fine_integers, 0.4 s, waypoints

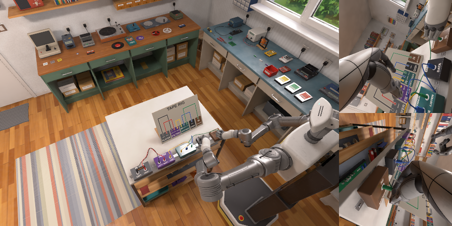R 515 126 72, 85 -7 -53, 9 100 0, 0, tips 18 43 122, 19 58 124, 7 47 78, -11 44 70. L 481 361 183, 65 7 -76, -59 68 -44, 14, tips 16 -29 122, 18 -73 124, 6 -46 80, -11 -43 72. Base. Camera 20 886 1408, 53 -31 -79, -52 -85 -2
51513,12639,7207,929,21227,-477,0,1834,4260,12233,1919,5837,12415,721,4684,7843,-1081,4380,6950,48148,36114,18315,-10150,22369,-2866,1430,1616,-2913,12216,1752,-7289,12373,634,-4637,8007,-1075,-4304,7164,0,0,0

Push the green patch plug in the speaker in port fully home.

51522,12597,6085,901,21258,-443,99,2137,6673,10920,2526,3413,10804,724,4697,7329,-1080,4379,6550,48147,36198,18298,-10050,22332,-2678,1412,1650,-2925,12219,1744,-7231,12365,627,-4660,8041,-1077,-4304,7173,-12,34,-5
